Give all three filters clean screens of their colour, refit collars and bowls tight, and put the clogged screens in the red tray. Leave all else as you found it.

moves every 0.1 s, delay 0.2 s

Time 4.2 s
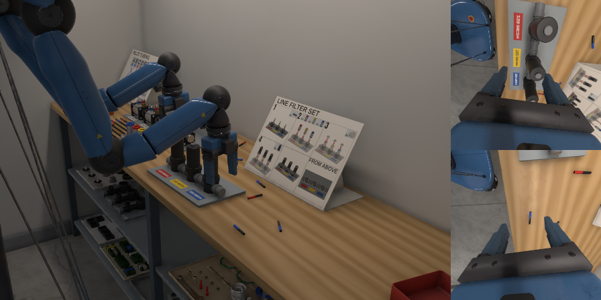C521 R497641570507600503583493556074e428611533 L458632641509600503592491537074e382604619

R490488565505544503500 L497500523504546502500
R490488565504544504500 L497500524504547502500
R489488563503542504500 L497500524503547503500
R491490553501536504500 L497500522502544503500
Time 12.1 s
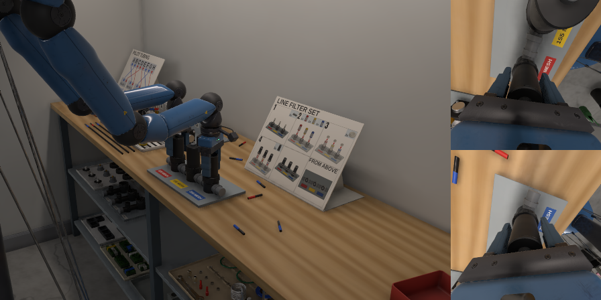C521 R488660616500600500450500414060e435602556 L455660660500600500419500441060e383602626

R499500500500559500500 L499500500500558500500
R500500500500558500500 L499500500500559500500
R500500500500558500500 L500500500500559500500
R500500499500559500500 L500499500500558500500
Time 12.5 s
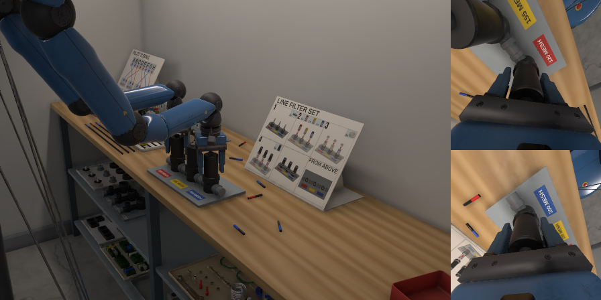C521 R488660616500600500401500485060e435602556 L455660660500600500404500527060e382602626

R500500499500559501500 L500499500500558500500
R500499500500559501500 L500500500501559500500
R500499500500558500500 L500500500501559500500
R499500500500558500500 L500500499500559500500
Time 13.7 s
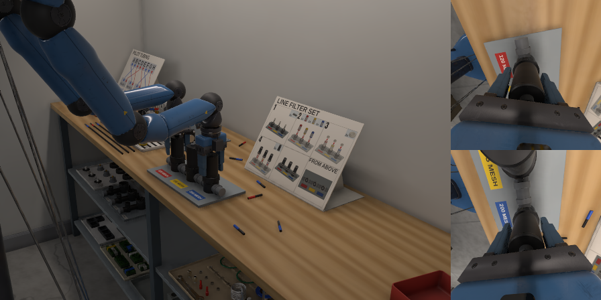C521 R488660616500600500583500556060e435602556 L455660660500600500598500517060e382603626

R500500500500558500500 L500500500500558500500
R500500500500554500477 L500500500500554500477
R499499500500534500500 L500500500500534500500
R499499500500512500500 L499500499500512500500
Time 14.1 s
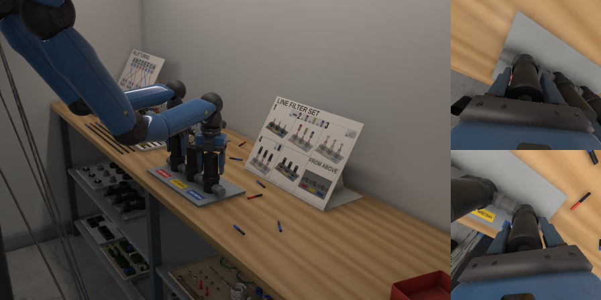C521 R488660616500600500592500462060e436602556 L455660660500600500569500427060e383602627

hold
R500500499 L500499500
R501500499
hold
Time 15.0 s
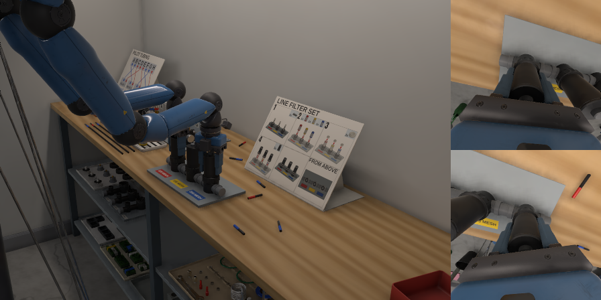C521 R488660617500600500597500476048e435602556 L455660661500600500579500439048e382602627

R500500499500440500500 L501499499500441500500
R500500499500441500500 L500499499500441500500
R500500499500441500500 L500499499500441500500
R500500499500441500500 L500499499500441500500
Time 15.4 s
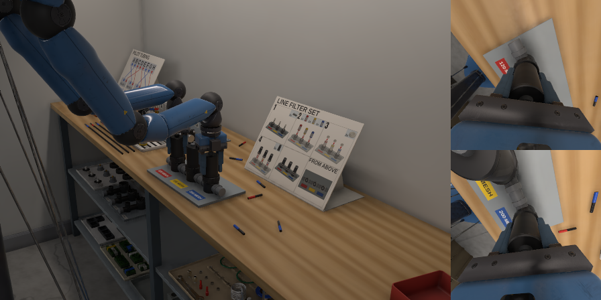C521 R488660617500600500579500561048e436602556 L455660661500600500597500524048e382602627

R499500498500441500500 L500499499500441500500
R499500498500441500500 L499499498500442500500
R499500498500442500500 L499499498500442500500
R499500498500442500500 L499499498500441500500
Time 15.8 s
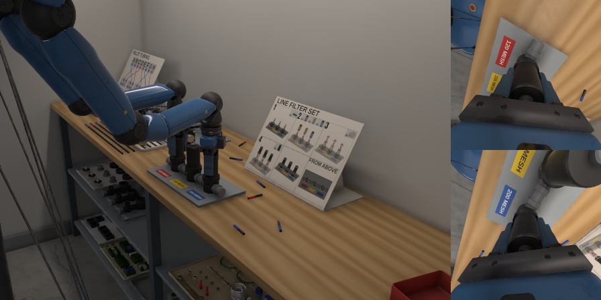C521 R488660617500600500501500600048e435602556 L455660661500600500541500591048e382602627

R499500498500441500500 L499499498500441500500
R499500497500441500500 L499499498500442500500
R499500497500441500500 L499499497500441500500
R499500497500441500500 L499499497500441500500
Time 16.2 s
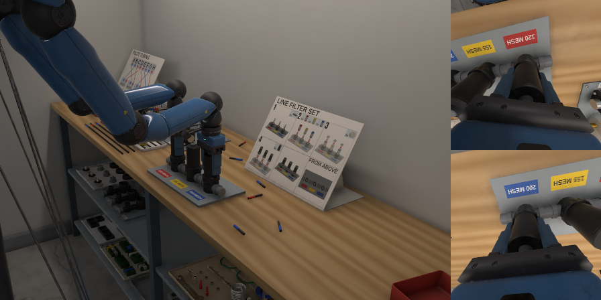C521 R488660617500600500422500563048e435602556 L455660661500600500455500589048e383602627

R500500497500442500500 L499499497500441500500
R500500497500442500500 L499499497500441500500
R500500497500441500500 L500499497500442500500
R500500497500441500500 L500499496500442500500
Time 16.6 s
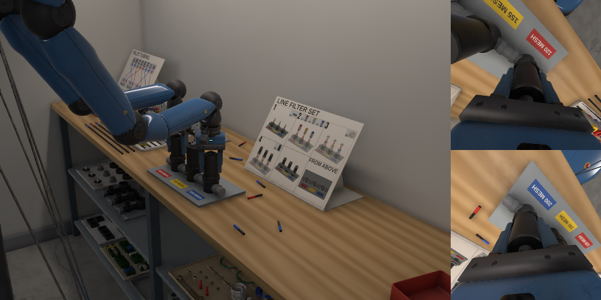C521 R488660617500600500401500489048e435602556 L455660661500600500405500530048e383602627

R501500497500442500500 L500499496500441500500
R501500497500442500500 L500499496500441500500
R501500497500441500500 L501499497500442500500
R501500497500441500500 L501499497500442500500
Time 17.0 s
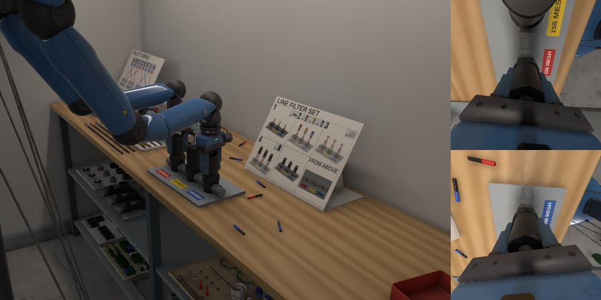C521 R487659617500600500446500416048e435602556 L455660661500600500417500444048e383602627

R501500497500441500500 L501499497500441500500
R501500498500446500512 L501499497500445500512
R501500498500467500500 L501499497500466500500
R501500498500488500500
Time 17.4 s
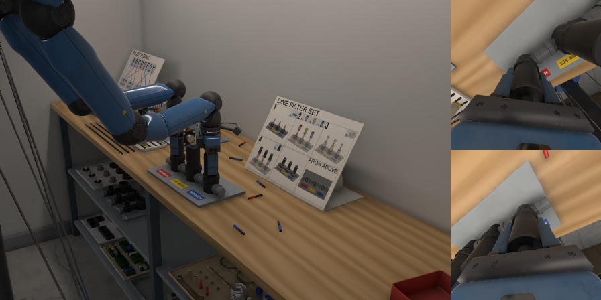C521 R487659617500600500543500410048e435602556 L454660661500600500502500400048e382602627

hold
hold
hold
hold
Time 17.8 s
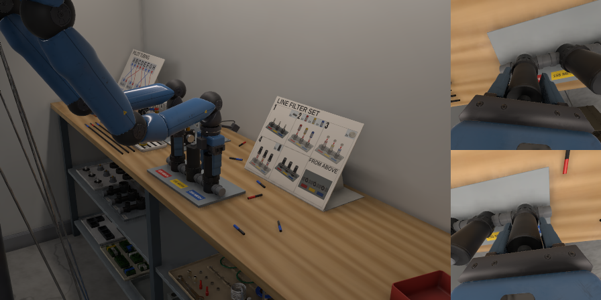C521 R488659616500600500560500420060e435602556 L455659660500600500522500402060e383602626

hold
hold
hold
R500499501 L499499501
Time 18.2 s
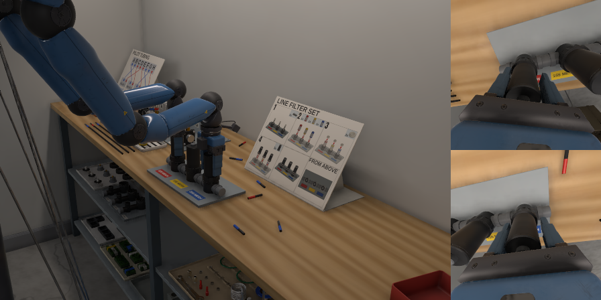C521 R488659616500600500560500420060e435602556 L455659660500600500521500402060e383602626

hold
R499499500
hold
hold
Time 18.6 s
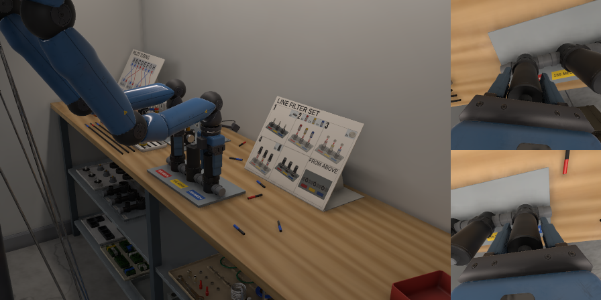C521 R488659617500600500559500420060e435602556 L455659660500600500521500402060e382602627

R500500500500525500500 L500500500500525500500
R500500500500550500500 L500500500500550500500
R500500500500558500500 L500500500500557500500
R500500500500558500500 L500500499500558500500
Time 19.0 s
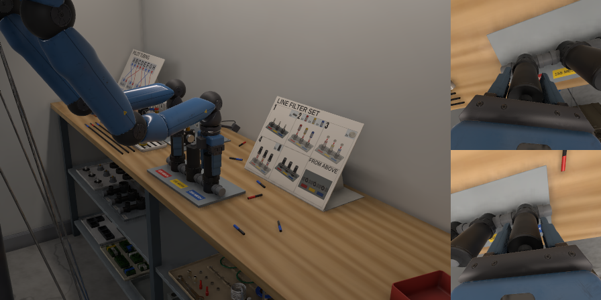C521 R488659617500600500536500407060e435602556 L455659661500600500495500400060e382602627

R500499500500559500500 L500499499500559500500
R500499500499559500500 L499499500500559500500
R499500500499559500500 L499500500500559500500
R499500500500559500500 L500500500500558500500
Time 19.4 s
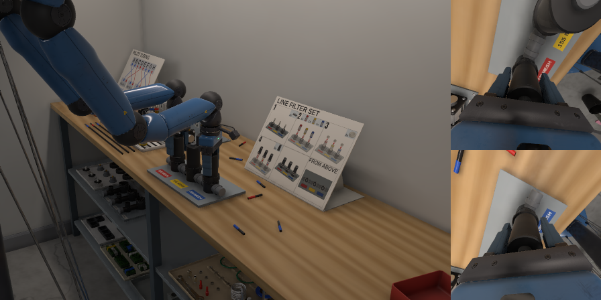C521 R488659617500600500450500414060e435602556 L455659660500600500419500441060e382602626

R500500499500558500500 L500500500500558500500
R500499499500558500500 L500500500500559500500
R500499500500559500500 L500500500500559500500
R500500500500559500500 L500499500500558500500
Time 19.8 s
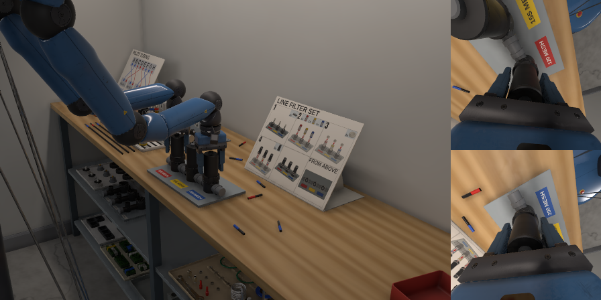C521 R488659616500600500401500485060e435602556 L454659660500600500404500527060e382603626

R500500500500558500500 L500499500500558500500
R500500500500558500500 L500500500500559500500
R500500500500559500500 L499500500500559500500
R500499500500559500500 L499499500501558500500
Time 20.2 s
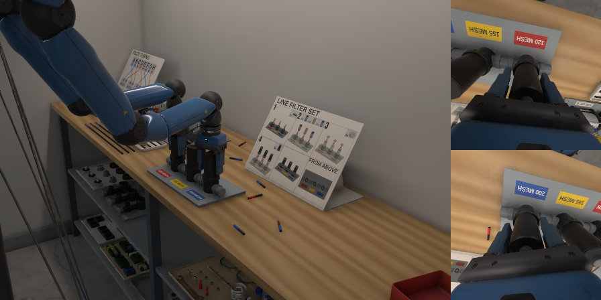C521 R488659616500600500427500568060e435602556 L455659660500600500461500592060e382603627

R500499500500558500500 L500499500501558500500
R499499500500558500500 L500500499500559500500
R499500500500559500500 L500500500500559500500
R500500500500559500500 L500500500500558500500
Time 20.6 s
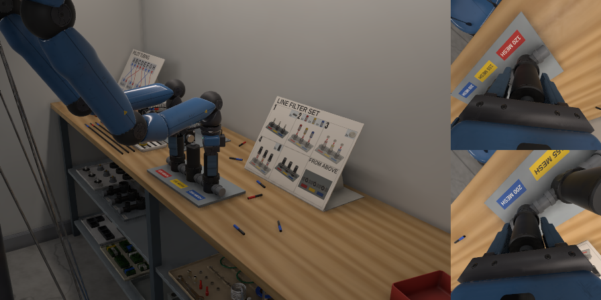C521 R488659617500600500508500600060e435602556 L455659661500600500548500588060e382603626

R500500500500559500500 L500500500501559500500
R500500500500558500500 L500500500501559500500
R500500500500558500500 L500499500500558500500
R500499500500559499500 L500499500500558500500
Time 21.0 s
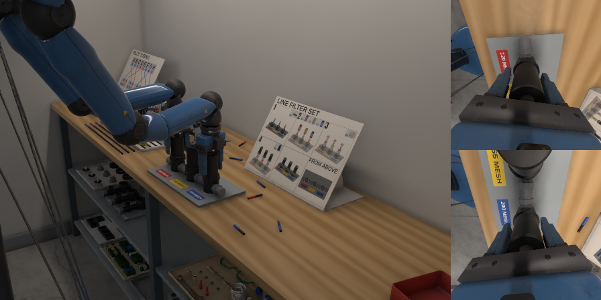C521 R488659617500600500583500556060e435602556 L455659661500600500599500517060e382603626

R500499500500559499500 L499500499500559500500
R499500499500554500477 L499500499500555500477
R500500499500533500500 L500499500500534500500
R500500500500512500500
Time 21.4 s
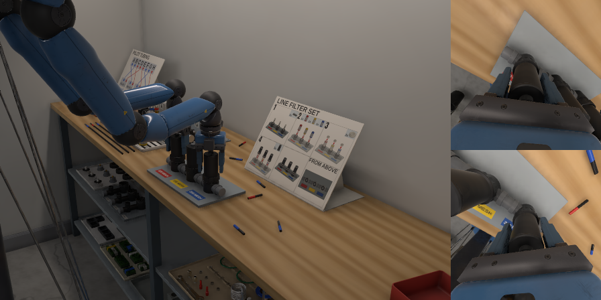C521 R488659617500600500598500480060e435602556 L455659660500600500582500442060e382603627

L500500500
hold
L500500499500500500500
hold
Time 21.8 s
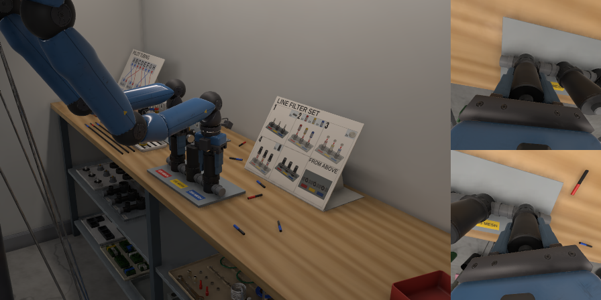C521 R488659617500600500588500452048e435602556 L455659661500600500561500421048e382602627

hold
R500499500500475500500 L500500499500475500500
R500499500500450500500 L500500499500450500500
R500499500500442500500 L500500499500442500500
R499499500500441500500 L500500500500442500500
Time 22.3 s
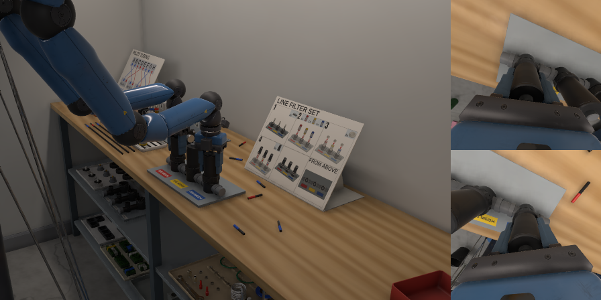C521 R488659617500600500599500487048e435602556 L455659661500600500586500449048e382603627

R499499500500441500500 L499500500500441500500
R499499500500441500500 L499500500500441500500
R499499500500441500500 L499500500500441500500
R499499500500441500500 L499500499500441500500
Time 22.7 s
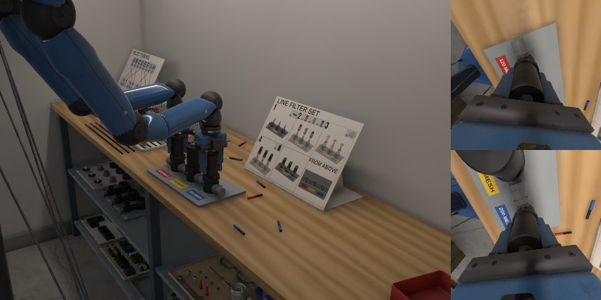C521 R488659617500600500571500570048e435602556 L455659661500600500594500535048e382602627

R498499499500442500500 L499500499500442500500
R498499499500442500500 L498500499500442500500
R498499499500441500500 L498500499500441500500
R498499499500441500500 L498500499500441500500
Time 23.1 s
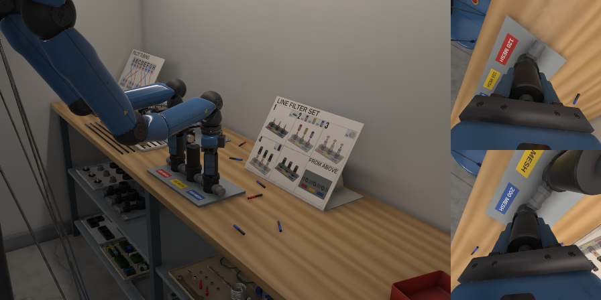C521 R488659617500600500490500600047e435602556 L455659661500600500531500595048e382602627

R498499499500441500500 L498500499500441500500
R498499498500441500500 L498500498500441500500
R498499498500441500500 L498500498500441500500
R499499498500442500500 L498500498500441500500
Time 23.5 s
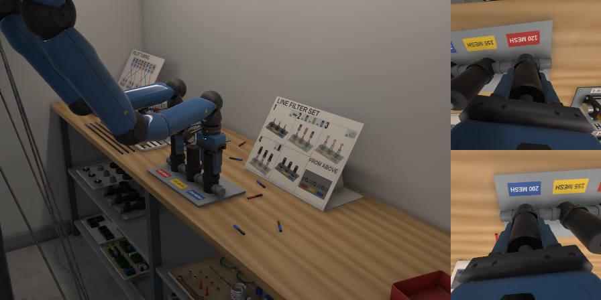C521 R488659617500600500422500563047e435602556 L455659661500600500454500589048e383602627

R499499498500442500500 L498500498500441500500
R499499498500441500500 L498500498500442500500
R499499498500441500500 L498500498500442500500
R499499498500441500500 L499500497500441500500
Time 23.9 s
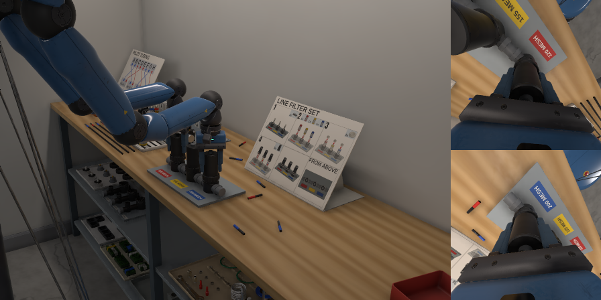C521 R488659617500600500402500479047e435602556 L455659661500600500402500520048e383602627

R500499498500441500500 L499500497500441500500
R500499498500442500500 L499500497500441500500
R500499498500442500500 L499500498500441500500
R500499498500441500500 L500500498500442500500
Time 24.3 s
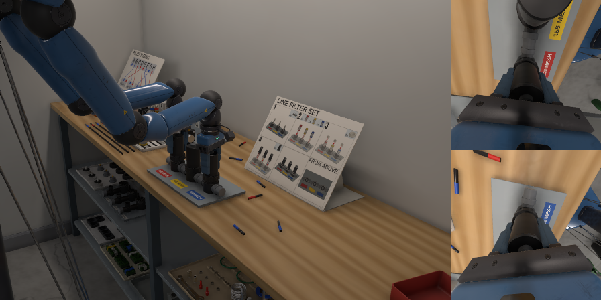C521 R487659617500600500466500406047e435602556 L454659661500600500432500427048e382602627

R500499499500441500500 L500500498500442500500
R500499499500445500513 L500500498500445500513
R500499499500466500500 L500500498500466500500
L500500498500489500500
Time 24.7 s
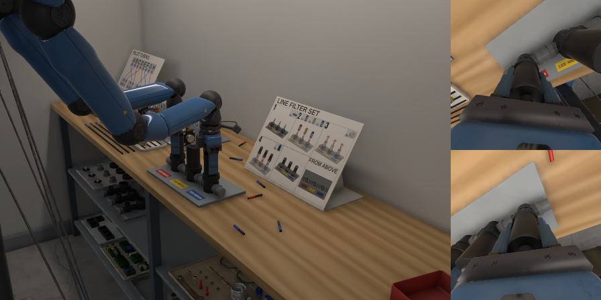C521 R487659617500600500542500409047e435602556 L454658661500600500502500400048e382602627

hold
R500500500500500500500 L500500499500500500500
hold
R500499500500503500500 L500499500500504500500
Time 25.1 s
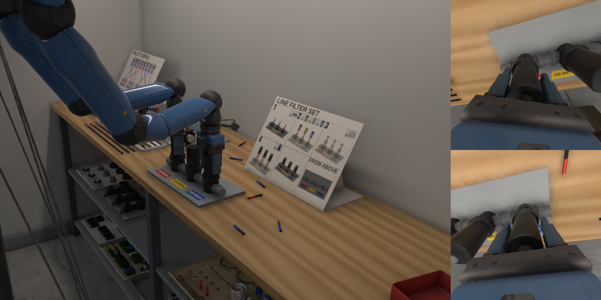C521 R488659616500600500559500419060e435602556 L454659660500600500522500402061e382603626

R500499500500521500500 L500500500500521500500
R500500500500540500500 L500500500500540500500
R500500500500548500500 L500499500500548500500
R500499500500549500500 L500499500500549500500
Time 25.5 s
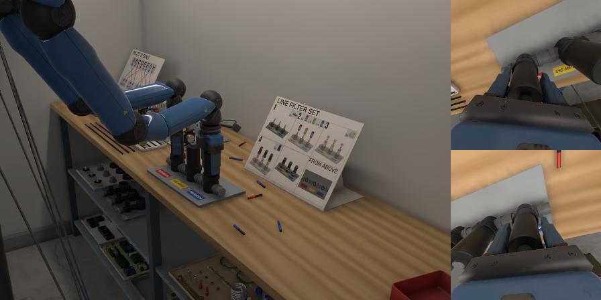C521 R488659617500600500531500405061e435602556 L454659660500600500490500400061e382602627

R500499500500550500500 L500500500500550500500
R499500500500550500500 L500500500500550500500
R499500500500549500500 L500500500500549500500
R500500500500546500476 L500499500500546500476
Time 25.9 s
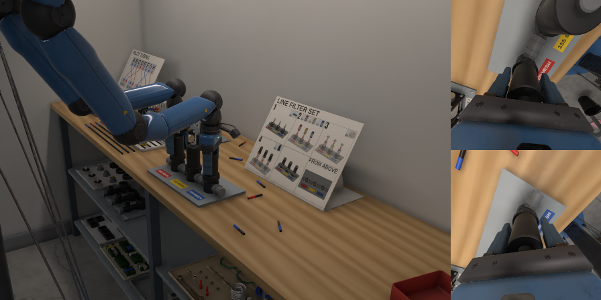C521 R488658617500600500466500406061e435602556 L455659660500600500431500428061e382602627

R500500499500528500500 L499499500500528500500
R500500499500509500500 L499500500500509500500
hold
R500499500 L500500500500500500500
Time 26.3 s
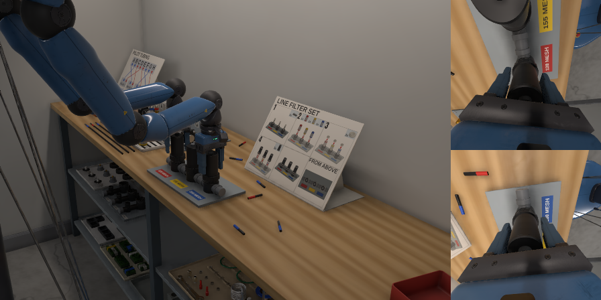C521 R488659616500600500423500437057e435602556 L454659661500600500404500473061e382602626

hold
L499499499
hold
R499499499500496500500 L499499499500496500500
R499499499500476500500 L499499499500476500500
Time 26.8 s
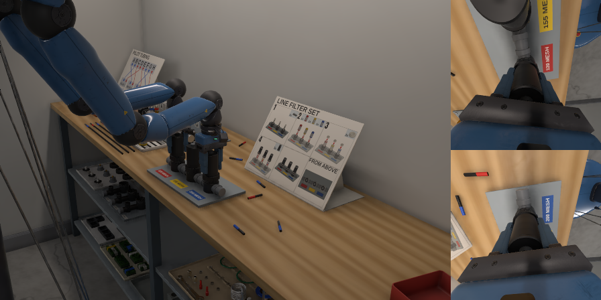C521 R488659617500600500423500437047e435602556 L455659661500600500404500473047e382602627

R499499499500454500500 L499499499500454500500
R499499499500445500500 L499499499500445500500
R499499499500443500500 L499499499500443500500
R499499499500443500500 L499499499500443500500
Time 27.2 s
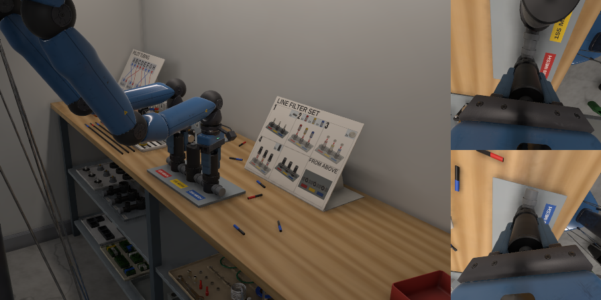C521 R488659617500600500460500408047e435602556 L455659661500600500426500433047e382602627

R499498499500445500500 L498498499500445500500
R499497499500455500500 L498497499500455500500
R499495499500469500500 L498495498500469500500
R499495498500484500500 L499495498500483500500
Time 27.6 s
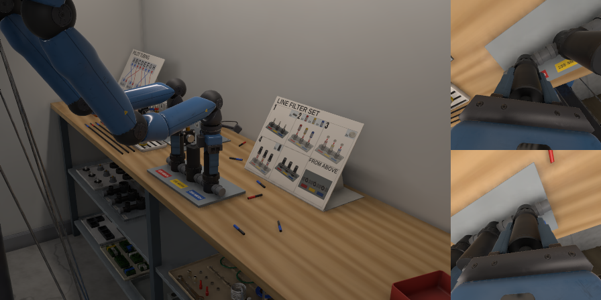C521 R488658617500600500541500409047e435602556 L455659661500600500500500400047e383602627

R499497499 L499497499
R499499500500499500500
hold
hold
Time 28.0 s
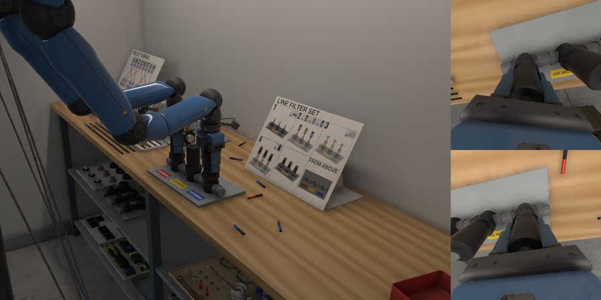C521 R488657616500600500559500419047e435602556 L454657660500600500522500402047e382602627

hold
hold
R500499499 L500499499
R500499498 L500499499
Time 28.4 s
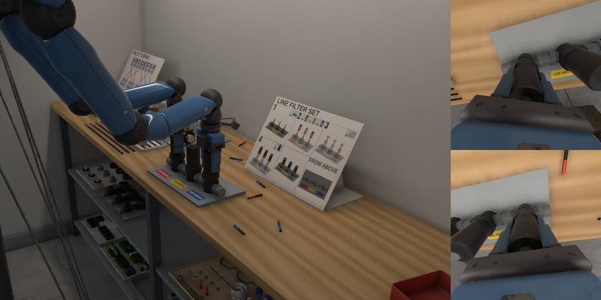C521 R488657617500600500560500420047e435602556 L455657661500600500522500402047e382602627

L500499499
hold
hold
R500484500500514500500 L500485500500511500500
R499468500500529500500 L500470500500523500500
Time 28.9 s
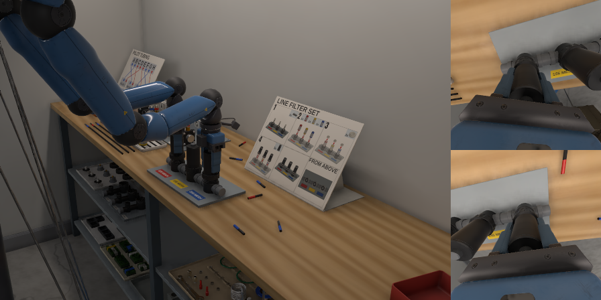C521 R488657616500600500559500420047e435602556 L455657660500600500522500402047e382602627

R499459500500536500500 L499462499500529500500
R500457498500540500500 L498459500500533500500
R503461494502544499500 L497460503501535498500
R505470487504546498500 L493467507502537497500
